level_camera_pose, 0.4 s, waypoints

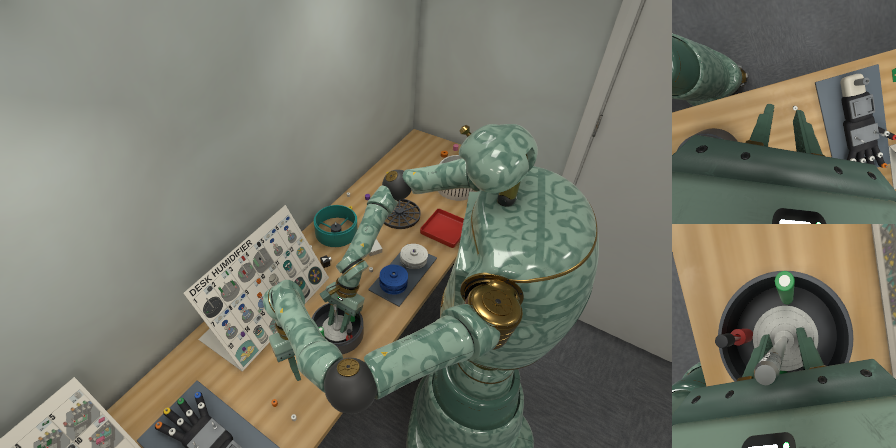R -66 1211 818, -25 92 -31, -81 -3 59, 35. L -135 1037 572, 14 94 -31, -91 -1 -42, 28. Base. Camera 1251, -4 69 72, 100 6 0
R483803455475592469419497559035 L466759393514594469409499458028 B500500500

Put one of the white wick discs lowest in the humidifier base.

R484793454475592469419497559035
